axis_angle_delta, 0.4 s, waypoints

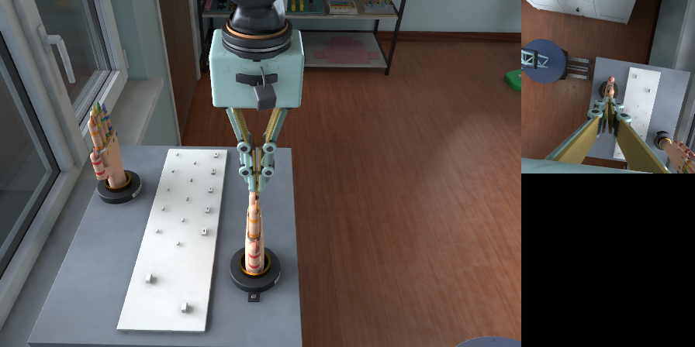R 755 -108 1070, 0 -1 -100, 100 2 0, 1. Base. Camera 741 404 1544, 1 -74 -67, -100 -2 1

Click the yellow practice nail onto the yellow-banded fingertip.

position: 0.2 0.0 -0.9; rotation: -0.02 -0.91 0.41 0.2; gripper: 0.0
base: 0.0 0.0 0.0
